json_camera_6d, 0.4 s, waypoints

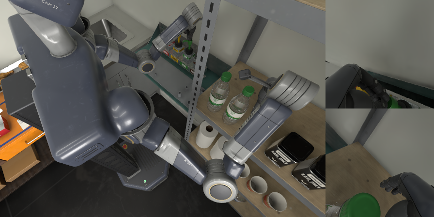R 346 -29 578, 7 48 87, 58 -73 36, 96, tips 15 -12 123, 21 106 124, 4 106 125, -13 107 122, -28 104 102. L 154 -402 922, 9 47 88, 4 88 -47, 0, tips 15 -43 124, 24 -50 125, 6 -49 125, -10 -40 60, -21 -40 54. Base. Camera 1744, -7 -48 -87
{"right": {"position": [0.346, -0.029, 0.578], "rotation": [-0.811, -0.484, 0.330, 0.582, -0.729, 0.361], "gripper": 0.096, "thumb": [0.015, -0.012, 0.123], "index": [0.021, 0.106, 0.124], "middle": [0.004, 0.106, 0.125], "ring": [-0.013, 0.107, 0.122], "little": [-0.028, 0.104, 0.102]}, "left": {"position": [0.154, -0.402, 0.922], "rotation": [0.995, -0.081, -0.059, 0.043, 0.879, -0.475], "gripper": 0.000, "thumb": [0.015, -0.043, 0.124], "index": [0.024, -0.050, 0.125], "middle": [0.006, -0.049, 0.125], "ring": [-0.010, -0.040, 0.060], "little": [-0.021, -0.040, 0.054]}, "base": [0.000, 0.000, 0.000]}

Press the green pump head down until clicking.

{"right": {"position": [0.349, -0.031, 0.580], "rotation": [-0.811, -0.484, 0.330, 0.582, -0.727, 0.363], "gripper": 0.096, "thumb": [0.015, -0.012, 0.123], "index": [0.021, 0.106, 0.124], "middle": [0.004, 0.106, 0.125], "ring": [-0.013, 0.107, 0.122], "little": [-0.028, 0.104, 0.102]}, "left": {"position": [0.154, -0.401, 0.930], "rotation": [0.997, -0.071, -0.037, 0.044, 0.873, -0.486], "gripper": 0.000, "thumb": [0.016, -0.054, 0.120], "index": [0.022, -0.046, 0.124], "middle": [0.006, -0.046, 0.123], "ring": [-0.010, -0.041, 0.057], "little": [-0.021, -0.040, 0.053]}, "base": [0.000, 0.000, 0.000]}
